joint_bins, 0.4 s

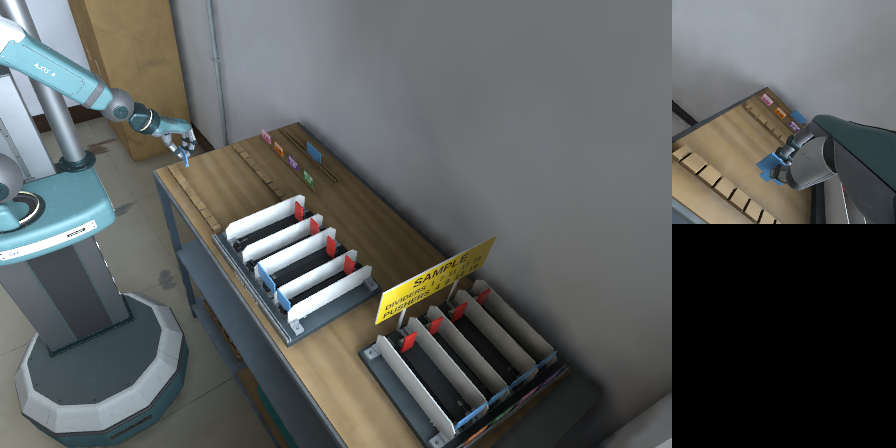R joints -90 -1 140 -1 -2, 45 423 154, 2 10 -100, -2 100 10, 0, tips 15 39 124, 23 52 126, 6 51 125. Torso joints 589. Base. Camera 1092 145 948, -54 44 -72, 57 82 7

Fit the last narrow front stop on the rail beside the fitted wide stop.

127 128 128 128 128 0 127 128 128 128 128 128 128 128 128 128 208 128 128
